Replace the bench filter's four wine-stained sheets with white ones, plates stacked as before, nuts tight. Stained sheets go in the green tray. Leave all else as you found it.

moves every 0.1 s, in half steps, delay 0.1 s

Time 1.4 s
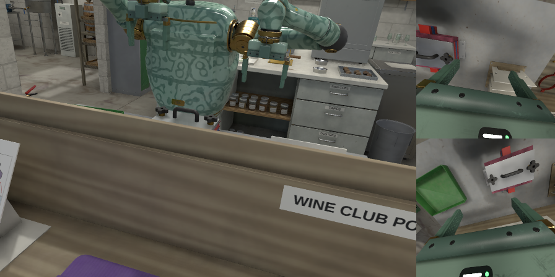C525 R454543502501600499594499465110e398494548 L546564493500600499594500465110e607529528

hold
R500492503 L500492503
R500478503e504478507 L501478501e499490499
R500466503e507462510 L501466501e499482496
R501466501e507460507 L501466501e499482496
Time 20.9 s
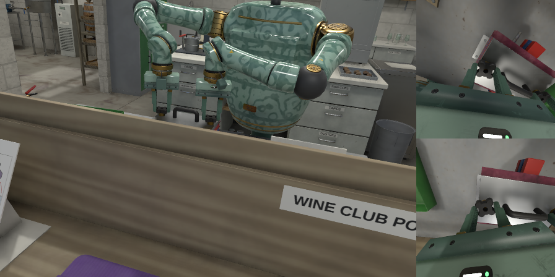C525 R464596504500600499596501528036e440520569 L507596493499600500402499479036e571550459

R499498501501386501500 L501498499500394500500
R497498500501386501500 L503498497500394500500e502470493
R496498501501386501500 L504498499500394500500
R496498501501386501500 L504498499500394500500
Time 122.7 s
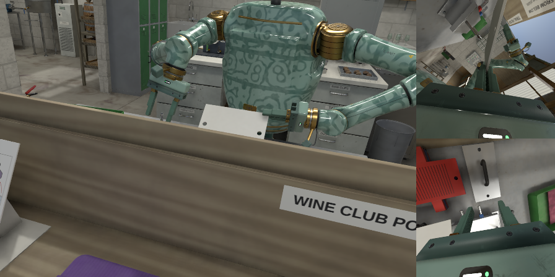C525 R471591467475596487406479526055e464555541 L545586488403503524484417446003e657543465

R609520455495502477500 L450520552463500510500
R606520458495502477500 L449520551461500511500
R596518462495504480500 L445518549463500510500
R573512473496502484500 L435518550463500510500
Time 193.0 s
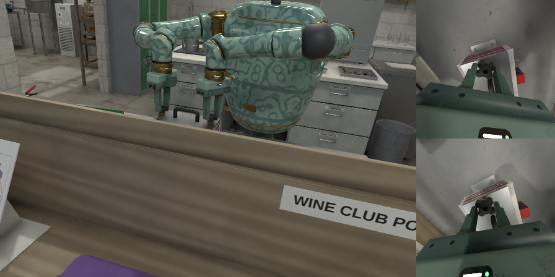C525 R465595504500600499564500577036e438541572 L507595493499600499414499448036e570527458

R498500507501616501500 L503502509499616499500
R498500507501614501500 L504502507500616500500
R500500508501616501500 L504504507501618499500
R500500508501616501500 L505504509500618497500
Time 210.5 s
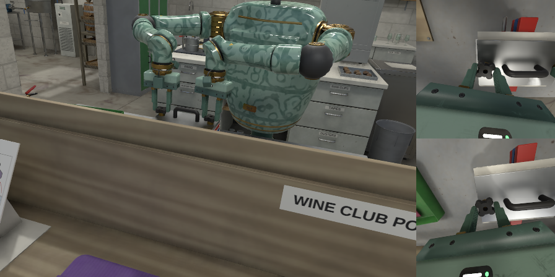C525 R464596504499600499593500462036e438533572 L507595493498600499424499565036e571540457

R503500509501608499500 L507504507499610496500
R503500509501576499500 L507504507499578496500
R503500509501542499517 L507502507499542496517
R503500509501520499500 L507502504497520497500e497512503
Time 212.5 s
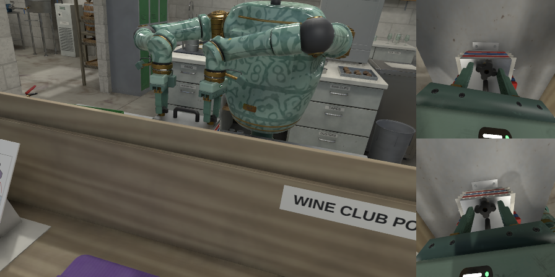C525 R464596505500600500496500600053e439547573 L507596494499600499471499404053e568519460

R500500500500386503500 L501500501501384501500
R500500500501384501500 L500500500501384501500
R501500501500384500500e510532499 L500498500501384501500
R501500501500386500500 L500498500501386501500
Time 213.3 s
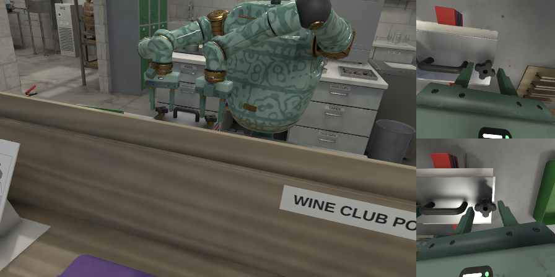C525 R464596505500600499401500487053e443559572 L508596494499600499598501480053e564504468

R500500500501458501460 L500498500500456500460
R500500500500480500460 L500498500501480501460
R503500500500496500460 L500500500500496500460
R501500501500540500490 L501500501500542500500
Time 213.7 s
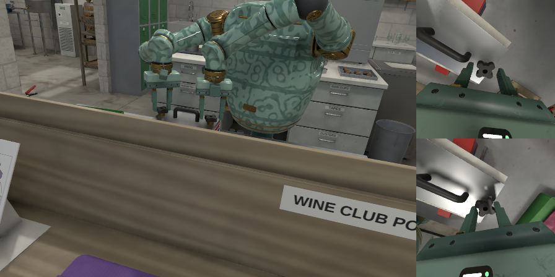C525 R464596505500600500409500458036e444560572 L507596494499600499599501510053e564502469

R501500501500588500490 L501500501499588499500
R501500501500612500490 L503500500499610499500
R501500501500616500500e490474504 L501500499499614499490
R500500500500616500500 L501500499499616499490
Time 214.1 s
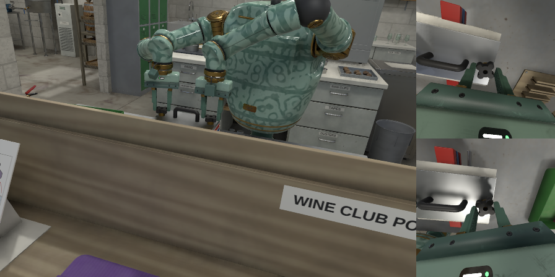C525 R464596505499600500401500517036e442555572 L507596494499600499587501451042e566509464

R500500500499616499500 L500500500499616499490
R499500501499616499500 L500502500499614499500
R499500501499616499500 L499502499499614499490
R499500501499616499500 L497502500499616499490
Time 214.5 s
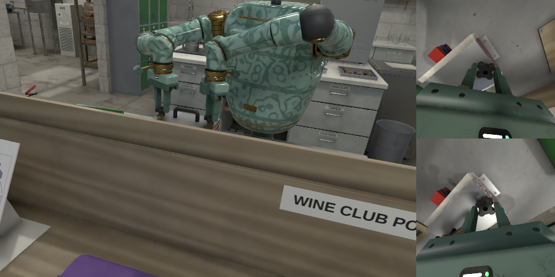C525 R464596505499600500447500585036e440549572 L508596494499600500522500402036e569518460

R499500501499614499500e496480501 L499502501497616500490
R500500503499614499500 L497502503497614500500
R498500504499616499500 L498502504497614500500
R498500504500616500500 L497502506499614499500
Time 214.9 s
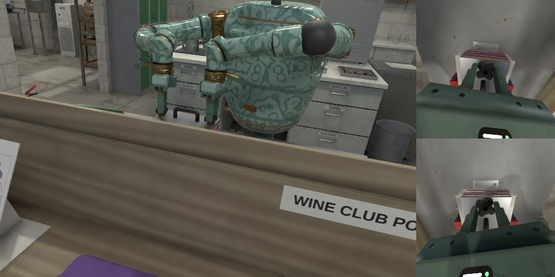C525 R465596505500600500528500596036e439544572 L508596493499600500442499418036e570526458

R498500504500614500500 L498502507499616499500
R498500504500614500500 L500502508500616500500
R500500506500616500500 L501502510500616500500
R498502507500616500500 L501502510501616499500
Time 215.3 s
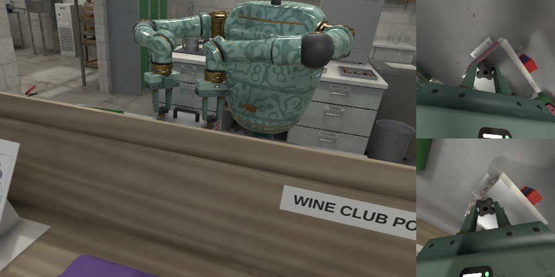C525 R464596504500600499590500545036e438538572 L507596492499600499401499487036e571533457

R498502507500616500500 L502502511500618497500
R500502508500618500500e500482497 L505502511500620497500
R500498503500490500500 L501498504500490500500
R501498504500446500500
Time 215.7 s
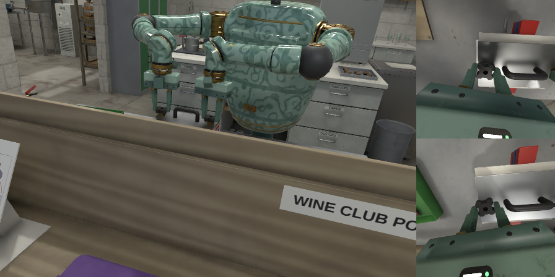C525 R464596504500600499596500474037e438536572 L507596492498600499417499556037e571537457

hold
hold
hold
R501498504501506501500 L501498501500506500500
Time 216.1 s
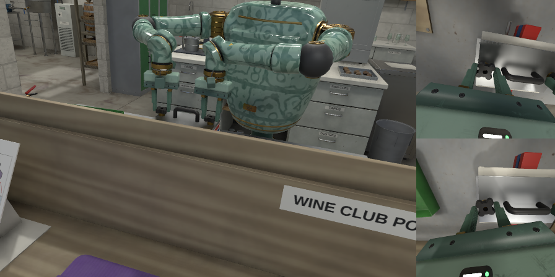C525 R464596504500600498600500496037e438536572 L507596493498600499406499535037e571536457

R501498504501516501500 L503498500500516500500
R501498501500514500500 L503498500499516499500
hold
hold
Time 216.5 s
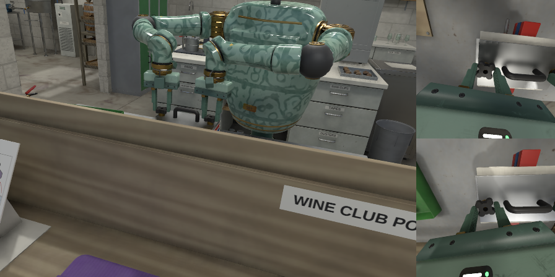C525 R464596504500600498600500491036e438536572 L507596493498600499409499542036e571537457

L501498501500528500500
L501498501499550499500
L501498501499544499490
L503500506500522500490
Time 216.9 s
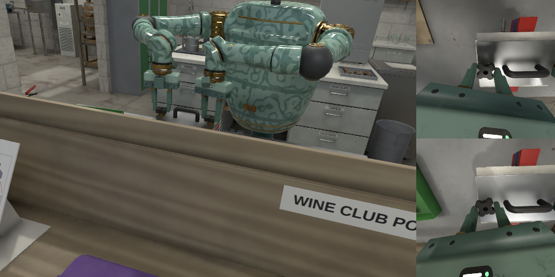C525 R464596504500600498600500490036e438536572 L507596492499600498419500558039e571538457

L504500507500510500490
L507500507500506500490
hold
L507500507501506499500
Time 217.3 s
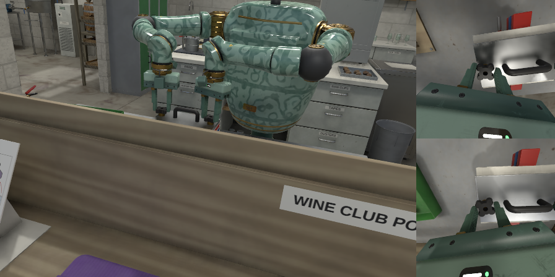C525 R464596504500600498600500490036e438536572 L506596492498600498421499561039e571538457

hold
hold
L501498501500500500500
hold
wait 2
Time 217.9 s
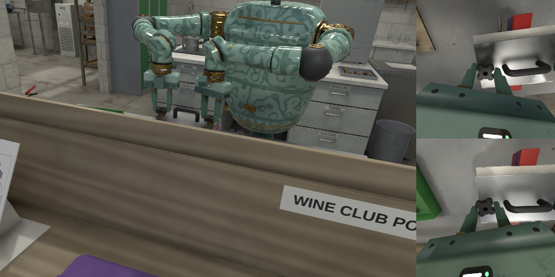C525 R464596504500600498600500490036e438536572 L506596492498600498420499560038e571538457

R501498504500502500517 L505498506500504500515
R501496504500500500500 L505496509501502499500
R501482504 L505482509
R500464500 L503464503
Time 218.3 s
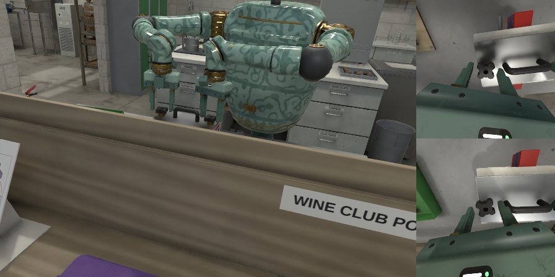C525 R464595505500600498600500490053e438535573 L507594493498600498420499560053e571537457

R497440500 L506440500
R490424504501500501500 L513424499
R470420509 L533418494
R449426512500500500540 L554424488500500500540
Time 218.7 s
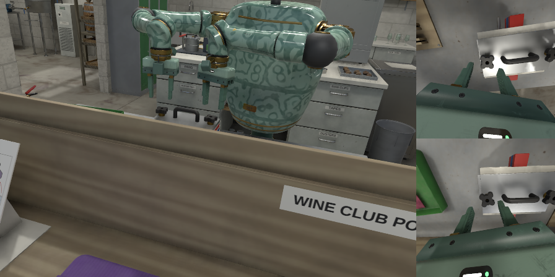C525 R461580506499600498600500490053e437527574 L510580492498600498421499561053e574527456

R439436514501500499540 L563436485501500499540
R439448514500500500539 L561448486501500499540
R453462511 L548462490501500499517
R469474507 L533476494
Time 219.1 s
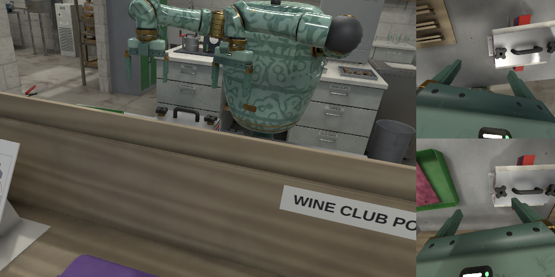C525 R449569508500600498600500490110e436522580 L522569489498600499421499561110e586518452

R484488504501500501500 L517488498
L507496499
hold
hold
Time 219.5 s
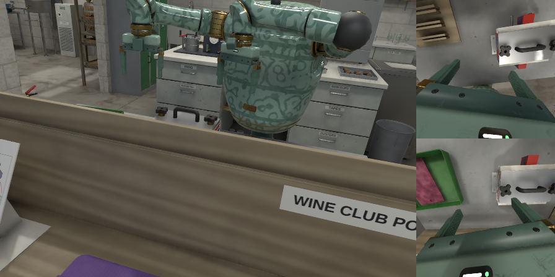C525 R447568509500600499600500490110e436521580 L524568489498600499421499561110e588517452

hold
hold
hold
hold
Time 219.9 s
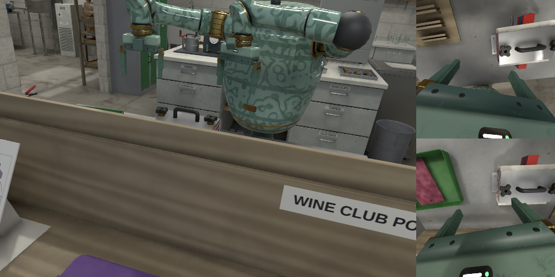C525 R447568509500600499600500490110e436521580 L524568489498600499421499561110e587517452

hold
hold
hold
hold
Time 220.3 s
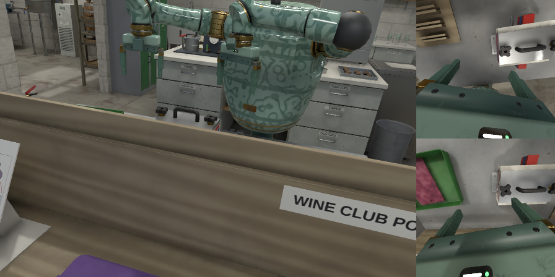C525 R447568509500600499600500490110e436521580 L524568489498600499421499561110e587517452

done
